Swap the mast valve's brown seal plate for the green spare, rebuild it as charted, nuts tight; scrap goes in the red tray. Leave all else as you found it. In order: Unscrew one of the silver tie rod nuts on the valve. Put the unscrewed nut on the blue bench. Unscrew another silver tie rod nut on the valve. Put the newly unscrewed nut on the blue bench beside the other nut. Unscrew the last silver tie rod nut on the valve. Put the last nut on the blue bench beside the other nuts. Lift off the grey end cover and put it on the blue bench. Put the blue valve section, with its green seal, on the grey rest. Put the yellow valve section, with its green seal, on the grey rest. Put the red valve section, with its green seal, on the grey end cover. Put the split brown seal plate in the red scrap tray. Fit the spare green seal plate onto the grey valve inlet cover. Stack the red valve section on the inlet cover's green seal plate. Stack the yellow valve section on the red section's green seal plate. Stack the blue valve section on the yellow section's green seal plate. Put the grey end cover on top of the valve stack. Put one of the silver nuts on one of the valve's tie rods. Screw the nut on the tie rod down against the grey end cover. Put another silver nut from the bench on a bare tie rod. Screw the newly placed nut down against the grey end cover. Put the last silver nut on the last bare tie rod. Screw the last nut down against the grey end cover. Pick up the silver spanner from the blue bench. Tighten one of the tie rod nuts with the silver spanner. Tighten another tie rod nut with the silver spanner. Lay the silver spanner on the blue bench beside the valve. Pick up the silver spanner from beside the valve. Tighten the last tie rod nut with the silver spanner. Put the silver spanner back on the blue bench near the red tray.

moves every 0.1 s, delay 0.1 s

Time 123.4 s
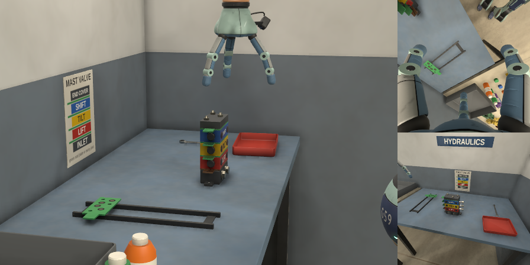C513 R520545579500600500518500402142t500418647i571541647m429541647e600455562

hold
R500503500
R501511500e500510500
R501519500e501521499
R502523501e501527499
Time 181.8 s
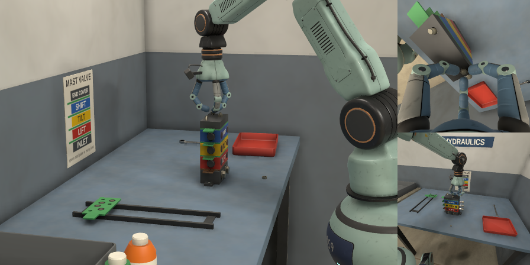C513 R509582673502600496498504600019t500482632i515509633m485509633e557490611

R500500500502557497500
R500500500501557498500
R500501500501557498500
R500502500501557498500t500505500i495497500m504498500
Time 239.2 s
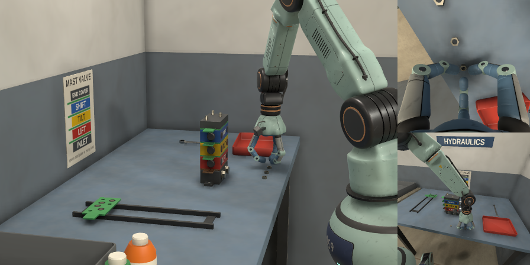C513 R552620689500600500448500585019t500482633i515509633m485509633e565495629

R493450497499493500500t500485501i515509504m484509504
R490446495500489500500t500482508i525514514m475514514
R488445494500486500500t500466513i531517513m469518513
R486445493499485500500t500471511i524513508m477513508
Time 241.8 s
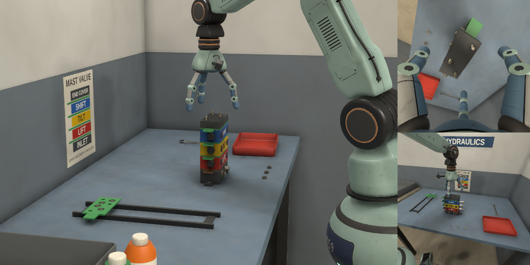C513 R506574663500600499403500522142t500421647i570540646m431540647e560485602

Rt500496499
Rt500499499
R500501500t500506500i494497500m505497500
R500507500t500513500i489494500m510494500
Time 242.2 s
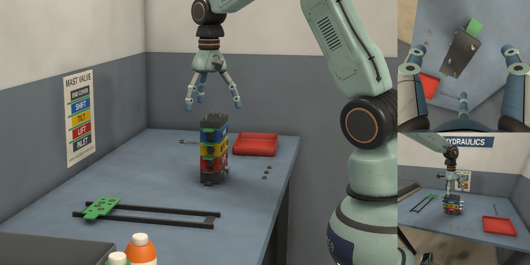C513 R506574663500600499403500522142t500419647i569540647m431540647e560485602

R500513500t500512500i490494500m510494500
R500518500t500509500i490494500m509495500
R500519500t500506500i496497500m508495500
R500517500t500505500i496497500m504498500
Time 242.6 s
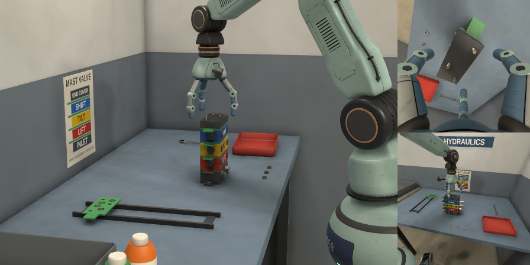C513 R506581663500600499403500523116t500433647i557533647m443533647e559486603

R500514500t500505500i497498500m503498500
R500508500t500500501i491495501m508496501
Rt500500499i498499500m502499500
Rt500501500i496498500m504498500
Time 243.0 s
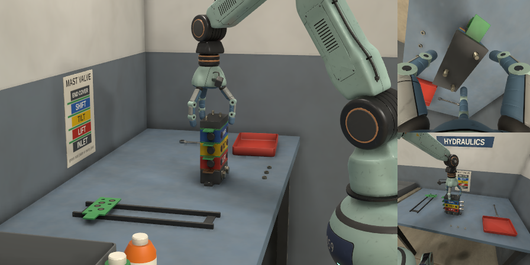C513 R506585663500600499403500523105t500436647i551529647m449530647e558487604

Rt500512500i486492499m513492499
Rt500509500i492495500m507496500
Rt500510500i490494500m509494500
Rt500507500i490494500m510494500
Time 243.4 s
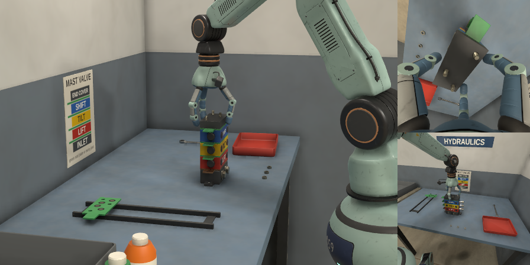C513 R506585663500600499403500523084t500447647i542524647m458524647e558487604

Rt500506500i489494500m510494500
Rt500496500i493496500m508496500
Rt500504499i491495497m509495497
Rt500516498i482489493m518489493
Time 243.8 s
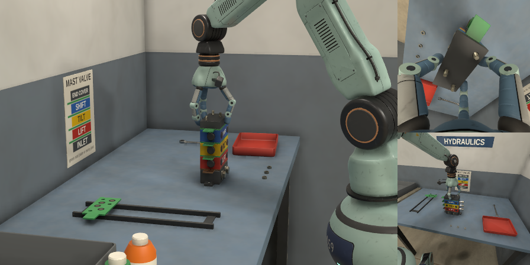C513 R506585663500600499403500523067t500448647i531519647m468519647e558487604

Rt500524495i475485488m525485488
Ri481486491m519486491
Rt500531492i483482491m517483491
Rt500532492i488482493m512482493
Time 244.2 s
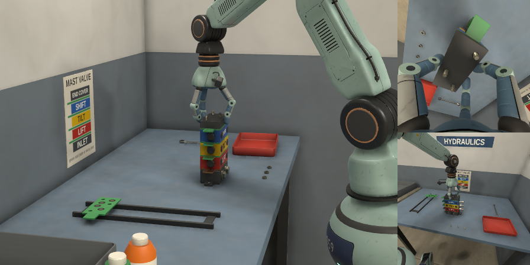C513 R506585663500600499403500522049t500451646i517517643m483517643e558487604

Rt500530493i489481493m511481494
Rt500529493i490480493m509481493
hold
R500497500i491479492m508480493
R500492500
R501484500
R501475500501500500500i493479493m507480493
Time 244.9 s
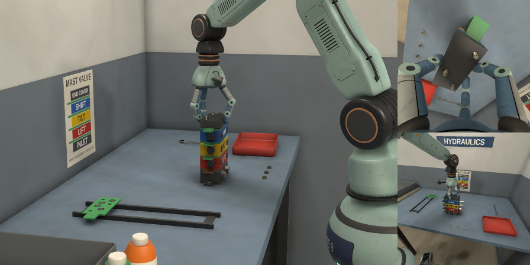C513 R506584663500600499403500522049t500450647i517516643m482516644e559486603

R500470500
R500473500
R501483500i494479493m505480493
hold
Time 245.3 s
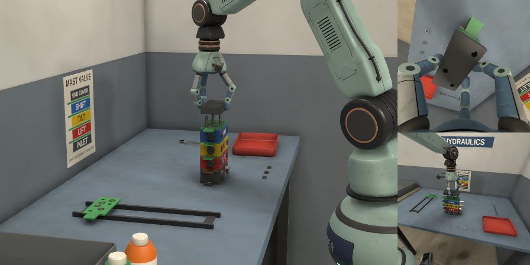C513 R506573663499600500403499522049t500449647i518515644m482515644e561485601

Ri496479493m504479494
hold
Ri497478493m503479493
R495498501
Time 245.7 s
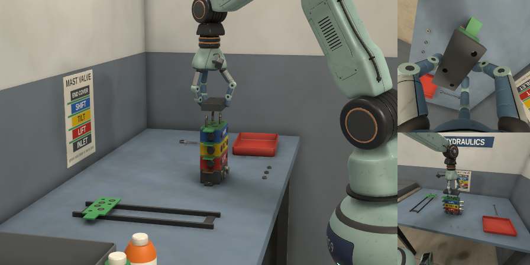C513 R506573663499600500403499522049t500449647i518514644m482514644e561485601

R486498503
R474497506
R461498509
R452501511t500533492m502481494
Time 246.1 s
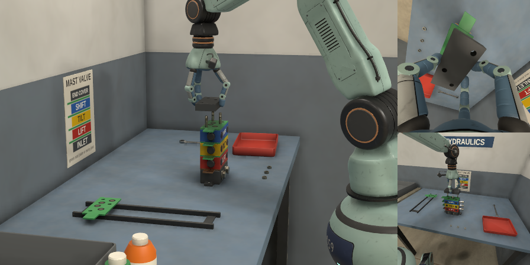C513 R498573665500600500403500522049t500448647i518513644m482513644e554489606

R448506512
R455516511
R464531508
R477543505
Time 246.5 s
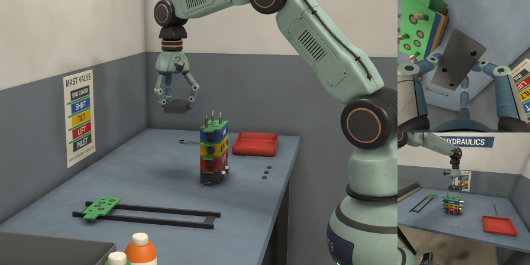C513 R477579670500600500403500523049t500448647i518513644m482513644e540503615

R487551503
R494552502
R497553501
R498547500
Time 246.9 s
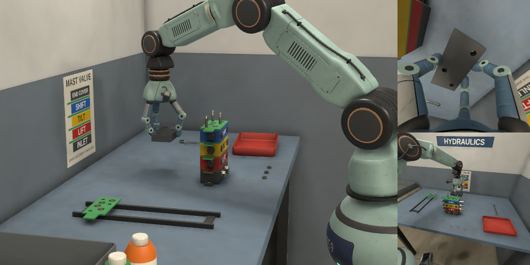C513 R471602671500600500403500522049t500448647i518513644m482513644e534513620

R499539500
R500529500
R500520500
R501515499i497480494m502481495
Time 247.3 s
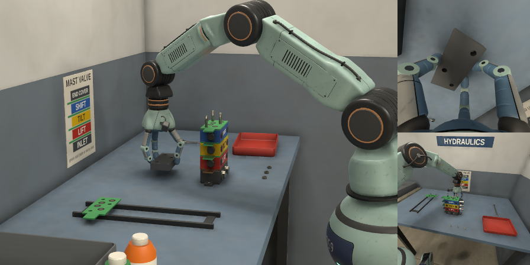C513 R470619671500600500403500523049t500448647i518513644m482513644e530519622

R501510499
R501508499t500517498i497491498m502492498
Rt500499500i500499500m500500499
Rt500498500i502501500m498501500
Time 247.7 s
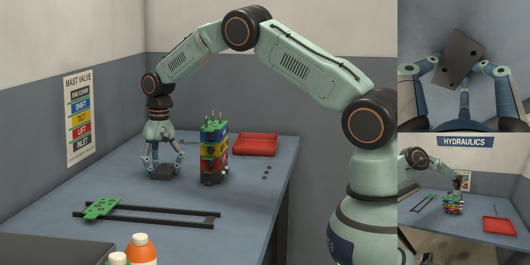C513 R470624671499600500403499523050t500447646i518514644m482514644e529521622

R500500500t500496500i504501500m496501500
Rt500491500i517508501m483508501
Rt500481500i538519501m464518502
Rt500485500i531515502m471515502
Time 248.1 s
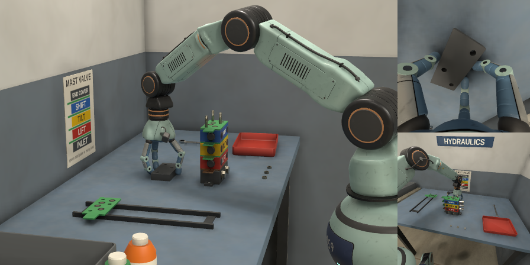C513 R470624671500600500403500522070t500439647i528519645m472519645e529521623

Rt500496499i518509500m482509500
Rt500506500i505502500
Rt500509500m498500500
Rt500507500
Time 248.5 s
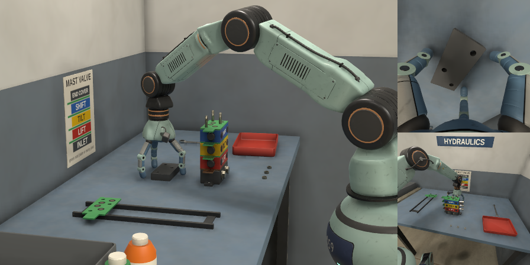C513 R470624671500600500403500523110t500433647i553531647m448531646e529521623

hold
Rt500502500
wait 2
R500490500
R500479500
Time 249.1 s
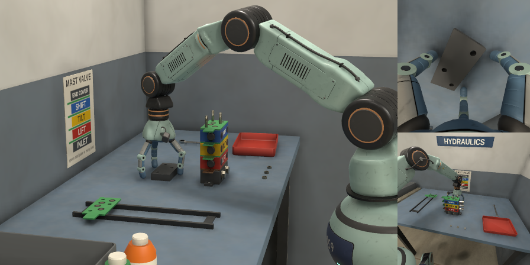C513 R470624671500600500403500523107t500438647i553531647m447531646e530520622

R502464500
R504453499
R507444498
R510441498
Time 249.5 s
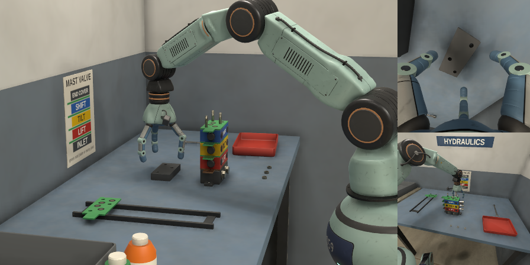C513 R471607671500600500403500522107t500438647i553531647m447531646e535511619

R514439498
R518443496
R531453492
R545468490
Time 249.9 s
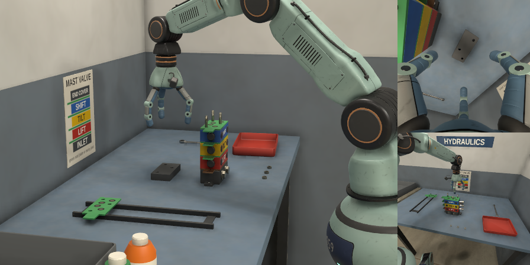C513 R479581669499600500403499522107t500438647i553531647m447531646e545498612

R555482488
R556497487
R540516490
R523531495
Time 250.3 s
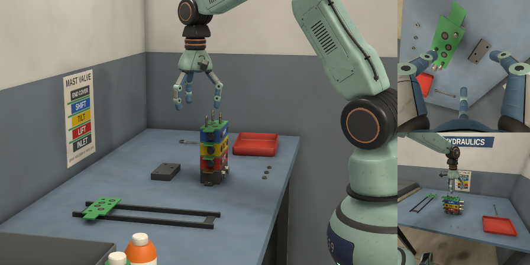C513 R502575665499600500403499523107t500438647i553531647m447531646e558487603

R509536498
R503534499
R500526500
R500519500t500505500i495497500m505497500
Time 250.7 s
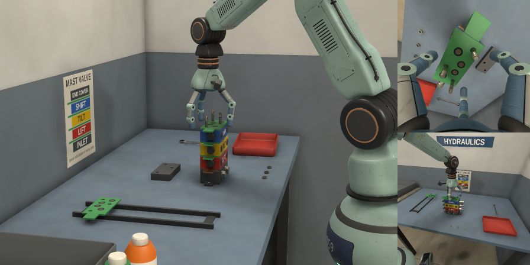C513 R506590664500600500403500523107t500438647i553531647m447531646e556489606

R500510500t500512500i490494500m511494500
Ri490494500m511494500
Rt500508500i490494500m511494500
Rt500493500i490494500m510494500
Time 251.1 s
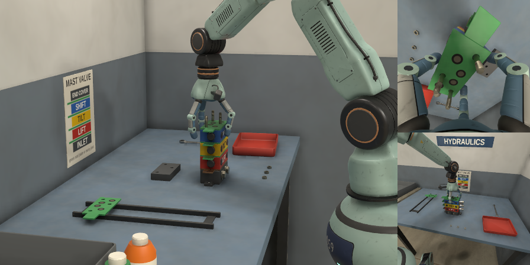C513 R506594664500600500403500522087t500447647i544526647m457525646e555489606

Ri490494500m510494500
Ri490494500m510494500
Rt500507500i497498499m503498499
Rt500518499i489493497m511493497
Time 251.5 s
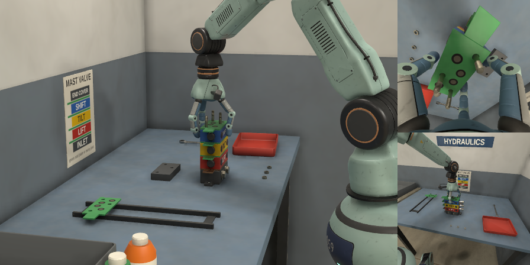C513 R505594664500600500403500523073t500441647i533519647m468518647e555489606

Rt500512500i497498500m502499500
Rt500503500i496498500m503498500
Rt500512499i488492496m512492496
Rt500522496i478486489m523485489
